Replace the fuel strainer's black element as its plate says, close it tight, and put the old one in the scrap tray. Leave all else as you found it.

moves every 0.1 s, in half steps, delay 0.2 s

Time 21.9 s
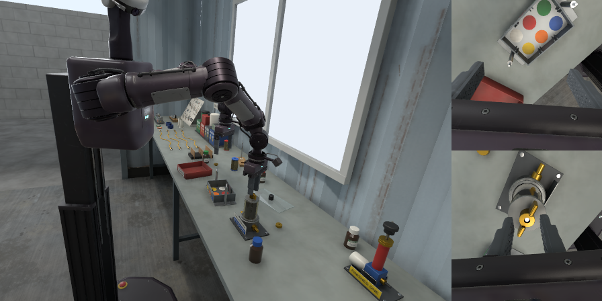C519 R538623464500600500445500417034e498515411 L506604535499600500447500415110e452515580

R498504496500412500500e501510506
R497498498501396498500e499498504
R497498498501400498524e500504503
R497498498500436500500
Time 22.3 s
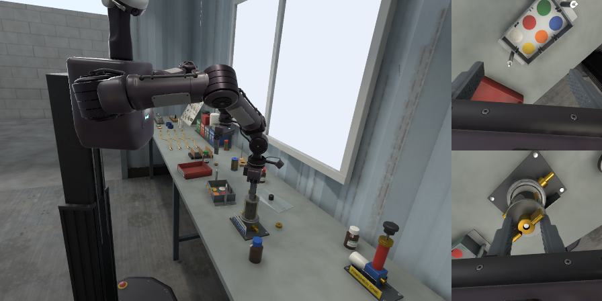C519 R538625464500600500505500400034e498517411 L506604535499600500447500415110e452515580

hold
hold
hold
hold
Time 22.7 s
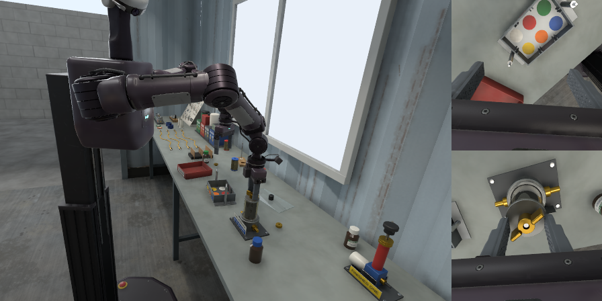C519 R538625464500600500524500403058e498517411 L506604535499600500447500415110e452515580

R498498496
R495500486
R488498476
R477498470
R471498468
